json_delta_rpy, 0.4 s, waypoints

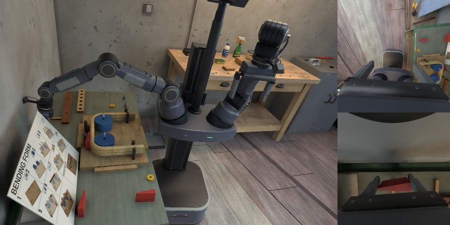R 153 -838 808, 6 -24 -97, -97 -25 0, 79. L 446 20 1259, 0 0 -100, 0 -100 0, 110. Base. Camera 1125 -388 1601, -83 16 -54, 9 98 16

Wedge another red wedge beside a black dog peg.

{"right": {"position": {"x": -41.1, "y": 137.6, "z": 84.1}, "rotation": {"roll": -0.2, "pitch": 0.0, "yaw": 0.5}, "grip": 0.63}, "left": {"position": {"x": -0.2, "y": 0.8, "z": 0.0}}, "base": {"forward": -0.2, "left": -0.1, "turn_left": 0.0}}
